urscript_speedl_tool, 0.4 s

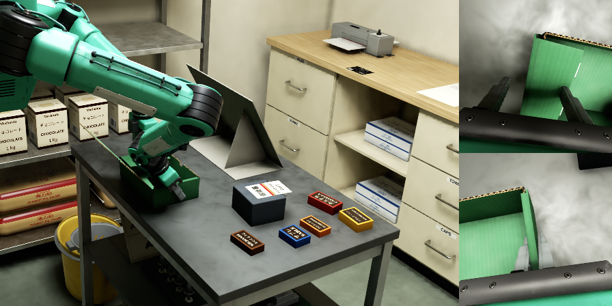R -94 896 1634, 46 84 30, 54 1 -84, 9. L -223 847 1809, 0 100 0, 56 0 -83, 80. Base. Camera 1763, 3 42 91, 100 -6 0

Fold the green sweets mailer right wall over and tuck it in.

speedl(in_tool([0.000, 0.001, 0.000, 0.00, 0.00, 0.00]), a=5) # right
rq_move(255) # right
speedl(in_tool([0.000, -0.024, 0.053, 0.00, 0.00, 0.00]), a=5) # left
rq_move(70) # left
set_base([0.000, 0.000, 0.000])
